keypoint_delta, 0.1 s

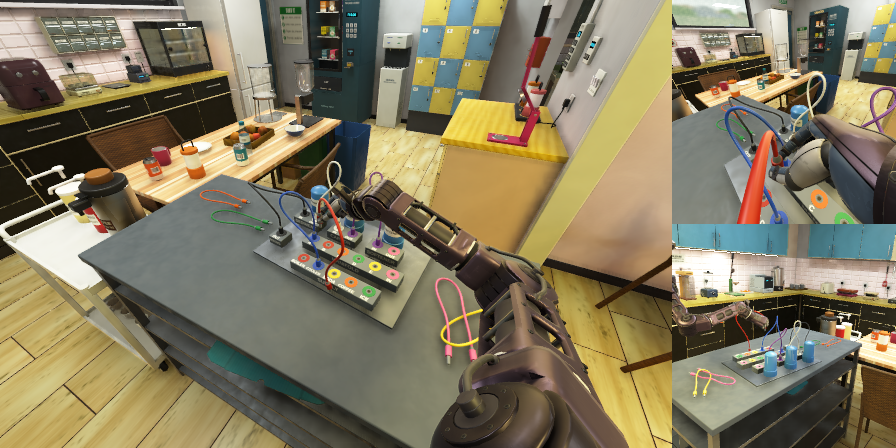R -37 399 537, -70 72 4, 6 0 100, 3, tips 13 29 104, 14 50 106, 6 38 53, -8 36 46, -19 35 43. Base. Head -37 38. Camera 595, 0 62 79, 100 0 0

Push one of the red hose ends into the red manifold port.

R510533540500499505499499496t504524490i504477490r500500501l500500500 B500500500 E499500
